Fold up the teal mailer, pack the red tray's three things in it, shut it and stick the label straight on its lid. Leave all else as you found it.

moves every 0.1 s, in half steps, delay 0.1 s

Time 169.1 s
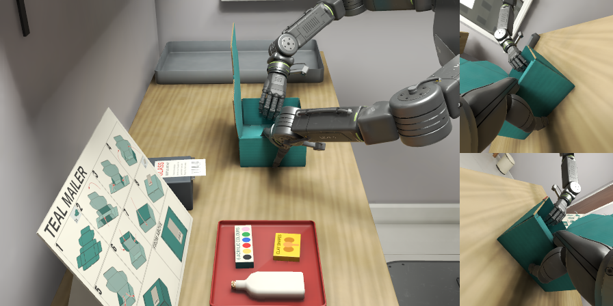C528 R525675636474596487499486401007t512531602i519550604m504552603r489552602l477552592e587610708 L524676577476595521499521402027t513481604i518441605m504441605r489440602l477438592e585615501

hold
R498506499497502501500t503515494i500490496m500497498r500496499l500499500
R497510501494502500500t500501500i501499500m500500499r499500500l500500499
R497514501489502501500t500499500i501501500m500501500r500501500l500501500e506516502
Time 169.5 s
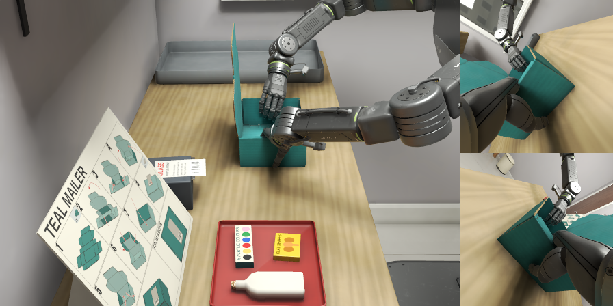C528 R525675636474596487499486401007t511531602i517550604m504552603r489552602l476552592e588610708 L524676577476595521499521402027t513481604i518441605m504441605r489440602l477438592e585615501

R497520503487500500500t501499500i501501500m500501500r500502500l500502500e506526500
R497520503489500501500m500501500
R499522504i501500500
Ll500500499
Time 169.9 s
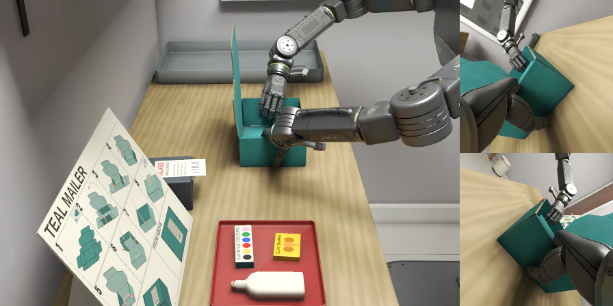C528 R525675636474595482499481402014t511527602i518553605m504554603r489554602l476555592e588612709 L524676576476595521499521402027t513481604i518441605m504441605r489440602l477438592e585614501

hold
Ri500499499
R498520506t501504499
Rt501505498r500499499
hold
Rt502499502i499503501m500503502r501501500l500502500
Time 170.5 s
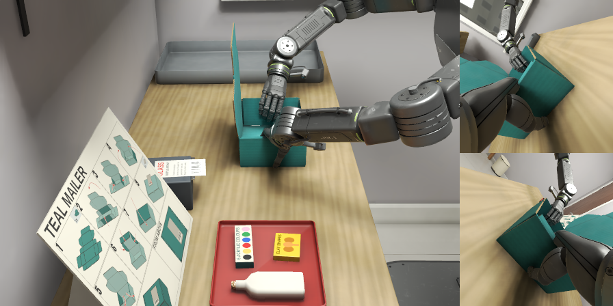C528 R525676636474595482498481402014t511527602i518553604m504554603r489554602l476555592e588612708 L524676576476595521499521402027t513481604i518441605m504441605r489440602l477438591e585614501

R499518504502498501500t502502501i499500500m500502501r501500500l500499500
R499518504508498501500t502508499i499497499m500499500
R499518504515498501500t502510497i500495499
R499518502517500499500t501507499m500498500l500498500
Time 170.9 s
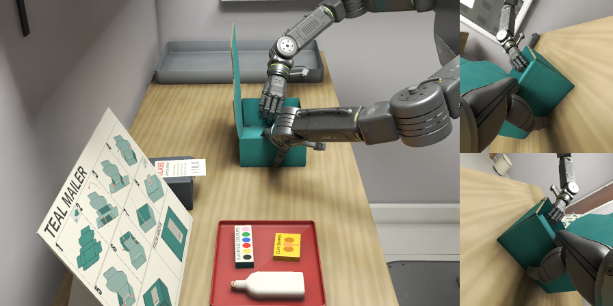C528 R525676636474595485498484401015t512527603i518554604m504555604r490555602l476554592e588611708 L524676576476595521499521402027t513481604i518441605m504441605r489440602l477438591e585614501

R499518502516500501500t501503499i500499500
R497516501515500501500t501500500i500501500m500501500
Rt501499501m500501501
Ri500501501r500501500l500499500
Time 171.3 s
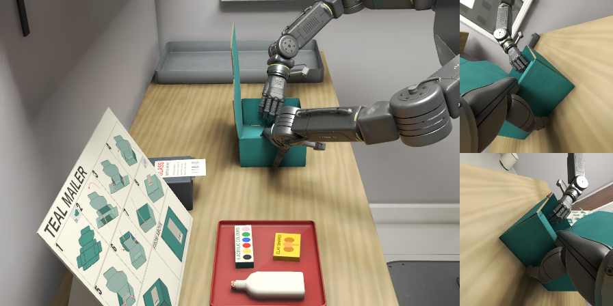C528 R525676636474596494498493400013t512528603i518553604m504554604r490554602l476553592e585607706 L524676577476595521499521402027t513481604i518441605m504441605r489440602l477438591e585614501

R499514502t500498501
Rt500499500l500498500
Ri500498500m500499500
Rt500497500i500501500m500501500r500501500l501505500
Rt500496501i500502500r500502500l501507499
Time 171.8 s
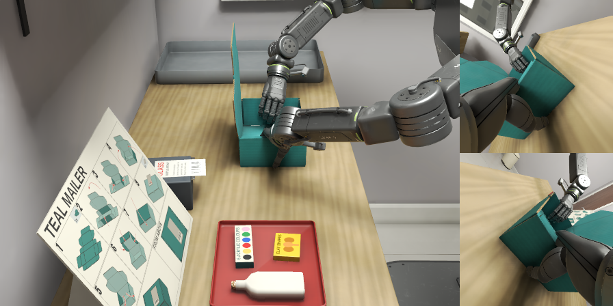C528 R525677636474597495498494400016t513526604i518554605m503555605r490555602l476552592e585606706 L524676577476595521499521402027t513481604i518441605m504441605r489440602l477438591e585614501

Rl501507499
Rt500498500i500501500l500503500
Ri500501500
R499506502497500501500l500499500
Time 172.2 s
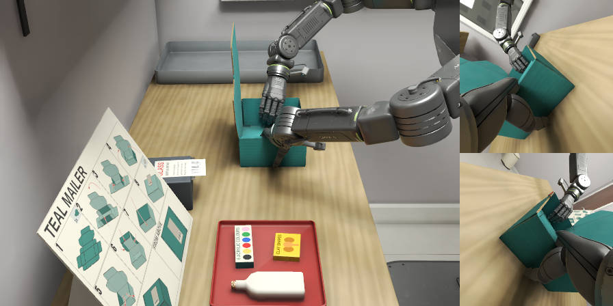C528 R525677636475597495498494400021t512522605i518557605m503556605r490557602l477559591e585606706 L524676577476595521499521402027t513481604i518441605m504441605r489440602l477438591e585614501

R498494506491500501500i500499500l500499500
R499486508480498502500i500499500
R499484510470500502500
R500486513463500502500m500499499
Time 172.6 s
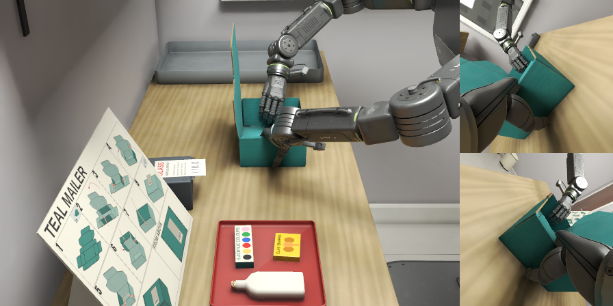C528 R525676636475596491498490400022t512522604i518557606m503557606r490557602l477558592e586608707 L524676577476595521499521402027t513481604i518441605m504441605r489440602l477438591e585614501

R500494513461500502500
R499502508468500502500i500498499m500498499
R499510504r500499500
R497518501e505520497
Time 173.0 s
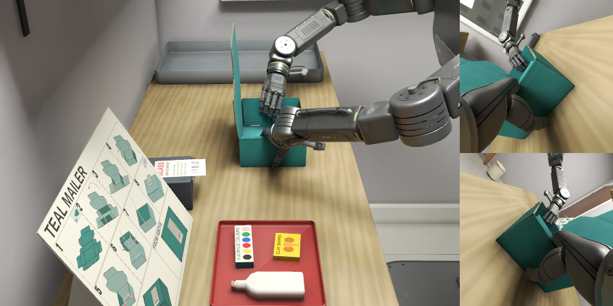C528 R525674637474593473499472404022t512522604i518557605m503557605r490558602l477559592e591616710 L524676577476595521499521402027t513481604i518441605m504441605r489440602l477438591e585614501

R498522499r499498500e501512496
R499526497l500498500e498512493
R499526497i499499500
R499526497i499499501
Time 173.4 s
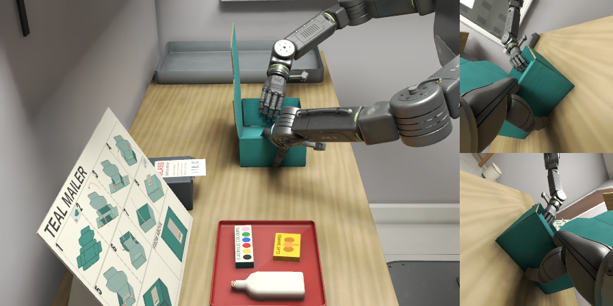C528 R525675636473591469499468405021t513522604i518556605m503556605r489557602l477560592e592618710 L524676576476595521499521402027t513481604i518441605m504441605r489440602l477438591e585614501

R499526497
Rm500501500r501500500l500498500
Rl500497500
Ri501500500
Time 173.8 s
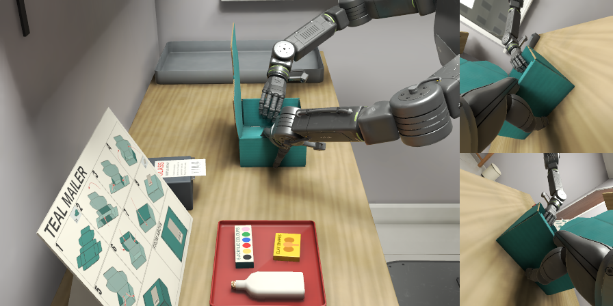C528 R525676636474591469499467405021t512522604i517555606m503556605r490556602l476559592e591618709 L524676577476595521499521402027t513481604i518441605m504441605r489440602l477438591e585615501

Rl501498500
hold
Ri500501499
R498520499t500502500i500498499m500499500r500498500
R498514499t500504500i500499500m500496500r500495500l501499500
R497506501i500501500
R499502502504500499500t500499500m500496500r499500500 L501524498
R499500504508502501500t500503499i500498500m500501500r500499499l501500500
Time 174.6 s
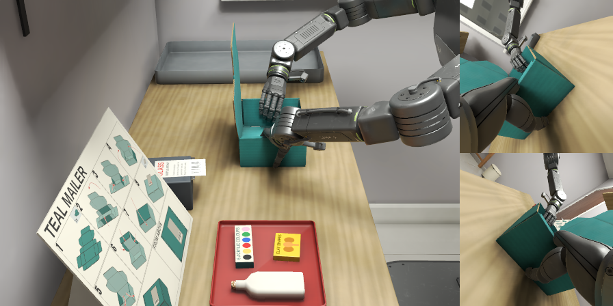C528 R525676636474591469499468405019t512523605i518555605m503554605r490554603l477558592e591618709 L524676577476595521499521402027t513481604i518441605m504441605r489440602l477438591e585615501

R498500506513502500500t501511497i500494499m500499499r500497499l500499500
R498500506513502500500t502517495i499490498m500496498
R498500506511500499500t502518494i499491497m500495498
Ri499491497m500495498r500496499l500498500
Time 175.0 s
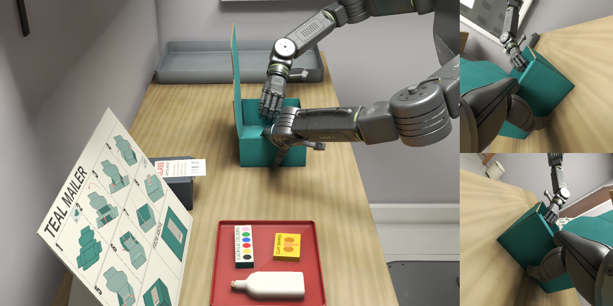C528 R525675636474593475499473404012t513529603i517552605m503553605r489554602l477558592e591616709 L524676577476595521499521402027t513481604i518441605m504441605r489440602l477438591e585614501

R499502502t501514495m500495498
Ri500493498m500496499r500496499l501497500
hold
Rt501514495
R499502502500502500500
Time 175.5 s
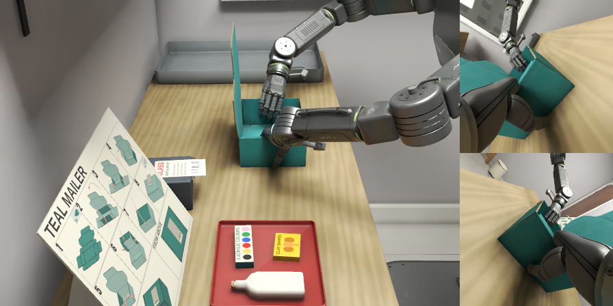C528 R525675637474594477499476403007t513530603i517549604m503551604r489551602l477557592e590614709 L524676577476595521499521402027t513481604i518441605m504441605r489440602l477438591e585614501

hold
hold
Rt501515495i500493498m500496499r501497499l500498500
hold
